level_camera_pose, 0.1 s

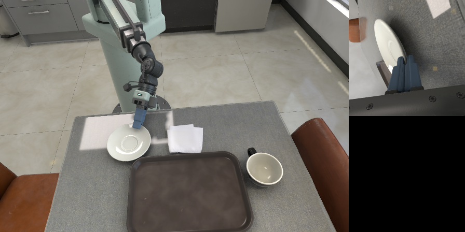R -164 682 538, -26 59 -77, 20 81 55, 4. Camera 706, -3 76 65, 100 4 0
R459670384474559423520581555004

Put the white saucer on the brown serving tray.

R459670384474559424520581556000
